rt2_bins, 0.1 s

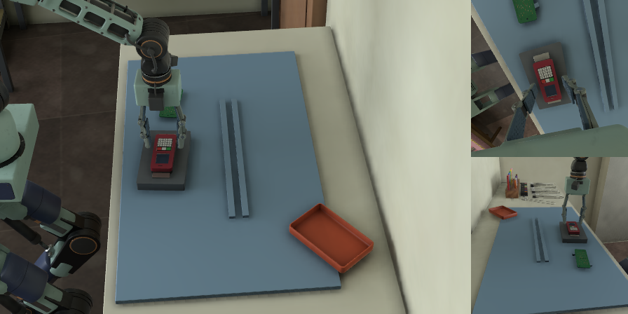R 445 -38 89, 0 1 -100, 100 -6 0, 62. Camera 611 -1369 1319, 0 72 -70, 100 -2 -2

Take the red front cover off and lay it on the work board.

0 127 128 125 128 128 128 140
